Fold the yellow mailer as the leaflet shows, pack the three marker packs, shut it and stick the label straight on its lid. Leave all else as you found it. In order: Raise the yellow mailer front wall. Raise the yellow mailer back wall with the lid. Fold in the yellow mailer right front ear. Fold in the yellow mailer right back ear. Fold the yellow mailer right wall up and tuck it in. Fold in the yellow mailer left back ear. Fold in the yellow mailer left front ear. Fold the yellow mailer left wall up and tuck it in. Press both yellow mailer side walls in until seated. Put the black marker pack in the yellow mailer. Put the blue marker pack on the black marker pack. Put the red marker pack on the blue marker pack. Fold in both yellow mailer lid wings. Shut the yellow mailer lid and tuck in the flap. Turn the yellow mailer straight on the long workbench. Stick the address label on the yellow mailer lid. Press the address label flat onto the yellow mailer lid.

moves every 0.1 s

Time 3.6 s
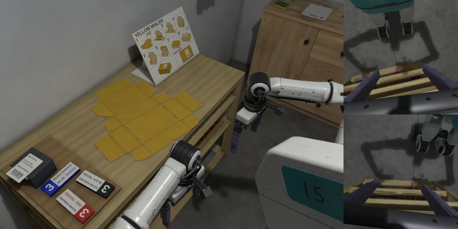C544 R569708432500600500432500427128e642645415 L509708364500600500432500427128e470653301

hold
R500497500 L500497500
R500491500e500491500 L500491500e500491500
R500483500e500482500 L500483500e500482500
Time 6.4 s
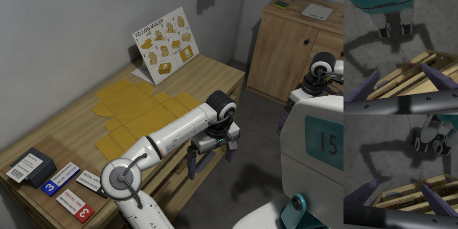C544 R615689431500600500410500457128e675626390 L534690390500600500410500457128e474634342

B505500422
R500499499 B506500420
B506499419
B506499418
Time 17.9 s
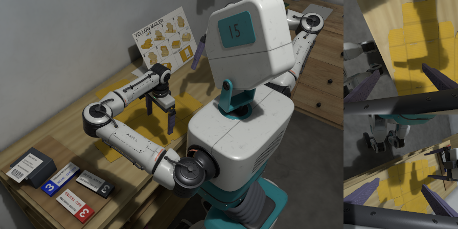C544 R538688513462586466415453476128e634635511 L489723469497600504436495576128e446653406

R470475479467526514500e517524501
R469468483462527513500e515526502
R469460489457527512500e515529502
R471455497452527511500e514532502
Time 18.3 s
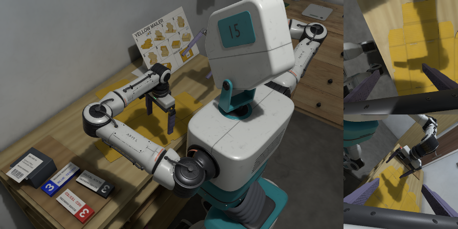C544 R524674505430550449429442541128e641646512 L489723469497600504435495576128e446653406

R474452506447525509500e513535502
R477452516442523508500e509537503
R480457527437520506500e505539504
R483465536433516504500e502540505
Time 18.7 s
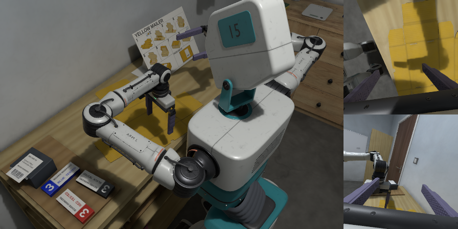C544 R514654512409498458458498591128e645661513 L489723469497600504435495576128e446653406

R484477544430512502500
R482492549427509499500e492538507
R479511551425506496500e489537507
R476530548425505494500e484533508
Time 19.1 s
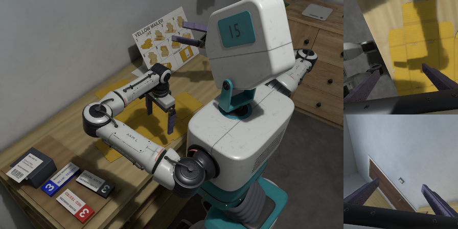C544 R506650532405471493471584546128e642677515 L489723469497600504435495576128e446653406

R473548541427504491500
R473562530431503487500
R475570519435503484500
R479574508439504482500e479514509
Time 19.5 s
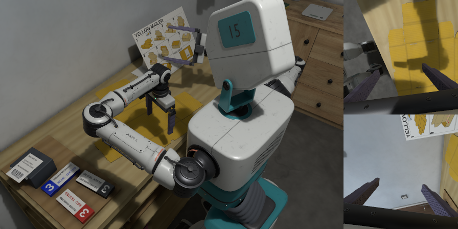C544 R495675545402497517488584448128e634687519 L489723469497600504436495576128e446653406

R483575498442504480500e477509510
R486569489445505479500e474504512
R487558481451505480500e471500513
R488545478458505481500e470496513
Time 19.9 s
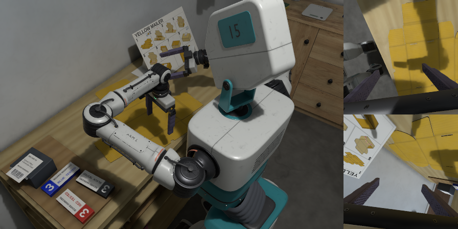C544 R487705541408538509499519402128e623690524 L489723469497600504436495576128e446653406

R490535476464505482500e471494512
R492529476469506482500e471491511
R495524477472506482500e472487510
R498518478476507482500e472484509
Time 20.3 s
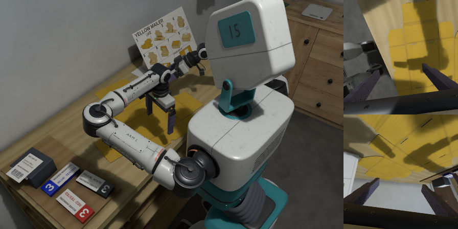C544 R484718530422561490489471405128e611686529 L489723469497600504436495576128e446653406

R501515480479507481500e475485507
R503511482482507481500e476483506
R506508485484508482500e478480505
R508506489487508482500e480479504
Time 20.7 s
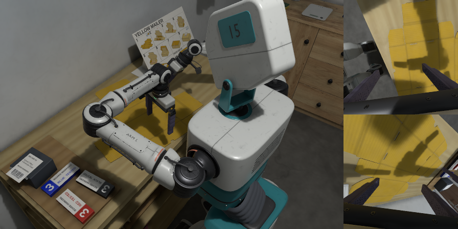C544 R485724522439577479467451419128e601678531 L489723469497600504435495576128e446653406

R509503491490508483500e483482502
R509501493492508485500e485483501 Le500497500
R509500494493508487500e488483501
R509500497494507488500e489485500 Le500502500
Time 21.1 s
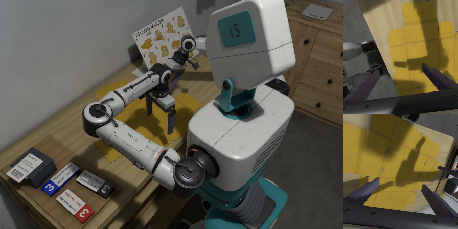C544 R489724519455586474446451432128e594671532 L489723469497600504435495576128e446653406

R508497498496506489500e490484499
R508497499497506491500e492488500
R506497499498505493500e495491499
R504498500498503495500e496491499
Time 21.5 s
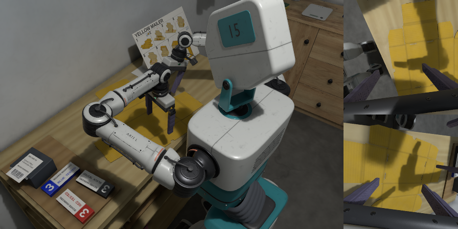C544 R492723518465590473434456440128e591665532 L489723469497600504435495576128e446653406

R503500500499502496500e496498500
hold
hold
hold
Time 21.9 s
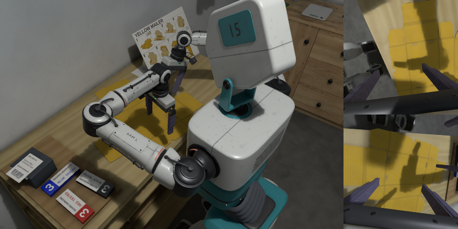C544 R493723518468591473431458441128e590664532 L489723469497600504435495576128e446653406

hold
hold
R493508496497500503460 L492508503501500500460
R485517492495500506460 L484518506501500499460
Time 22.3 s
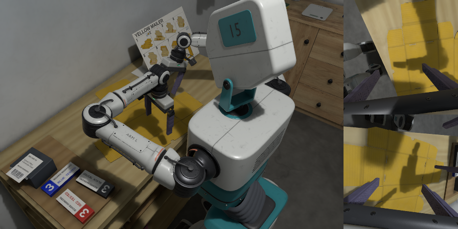C544 R491725517465589470432454442128e590665532 L487725470497600505435494576127e446654406

R482521490494500507460 L481522507501500498460
R482520490494500507500 L482521507502500498460
R482519490494500507460 L482520507502499498460
R482520490495500507460 L482521507501500498460
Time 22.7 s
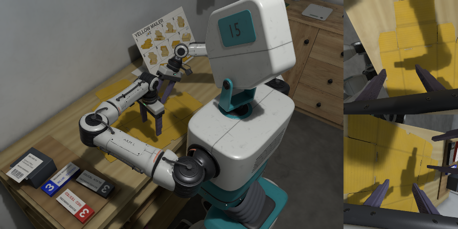C544 R483734513457582462438443447059e587673532 L479735473500600507435495576082e443660403

R482520491495501507460e495514499 L481521507502500499460
R483520491494501507460 L482520507502500499460
R483519491494500507471 L482520507502500499460e497512496
R484520491495500507500 L483521507502500499469e498508497
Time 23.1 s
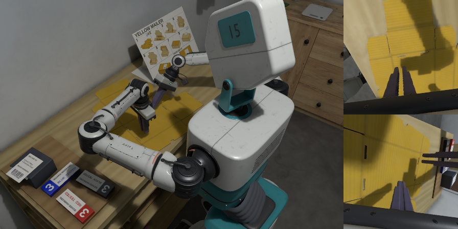C544 R475743509449573456444432452000e584680531 L471744476502600509435495576000e442667401

R489525494497500505500 L488526504501500499500
R495529497498500502500 L494528502
R498521499 L498521501
R501514499 L501513499
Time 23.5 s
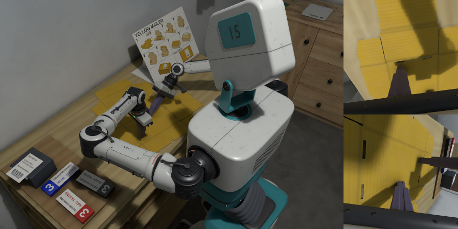C544 R473751507446570454447429454000e582688529 L469753477503599510435495576000e441672401

R504513496501499499500 L506509496500498500500
R508512491500497498500 L511509491500496499500
R511512487500495498500 L516510487499496498500
R513512485500495497500 L518510485499496498500
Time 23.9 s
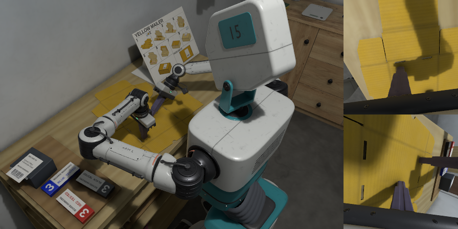C544 R475751505446569452450428452000e584689529 L471753475501599511431493572000e441672400

R513512484500495497500 L518510485499496499500
R513512483500495497500 L519510484498496498500
R512512483500495497500 L518510485498496498500
R512513484499495497500 L517509486498497498500
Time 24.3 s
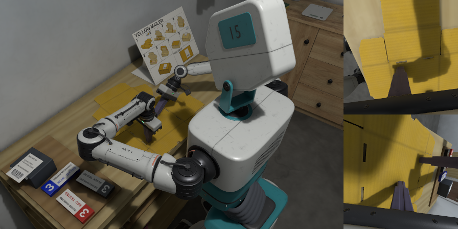C544 R479751501449570450452429449000e586689530 L477753470500599511427492568000e440672398

R509514487499496497500 L513503489498498497500
R507515491 L511496493499499498540e500495500
L519491494498498500540e503492507
L531489493498497501540e509490518
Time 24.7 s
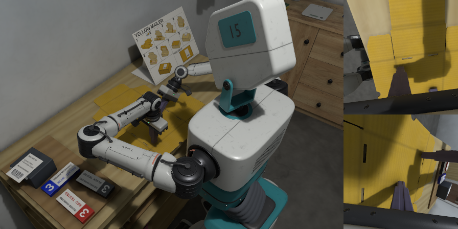C544 R479752500449569449454428448000e587689529 L485750466500600509425494566008e441670399

L538490492497496502540
L538490491497496503540
L538490491497496502526
L535491492497496502500
